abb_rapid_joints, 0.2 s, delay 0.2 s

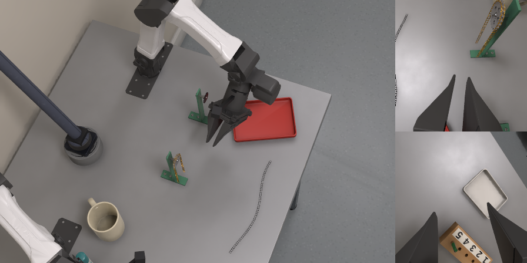R joints -23 -21 128 49 74 98, 346 -323 130, 46 11 -88, 80 -48 36, 75. L joints 9 13 108 59 46 85, 346 102 116, -12 -68 -73, -97 22 -4, 18. Camera 700 -514 1639, -24 37 -90, 92 39 -8
T_ROB_R: MoveAbsJ [-22.8,-20.8,128.5,49.0,73.8,97.7], vmax, fine, tool0;
T_ROB_R: g_MoveTo 75.0;
T_ROB_L: MoveAbsJ [9.3,13.4,108.5,59.1,46.5,85.1], vmax, fine, tool0;
T_ROB_L: g_MoveTo 17.9;

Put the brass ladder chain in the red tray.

T_ROB_L: MoveAbsJ [17.3,15.3,108.1,59.8,46.5,85.2], vmax, fine, tool0;
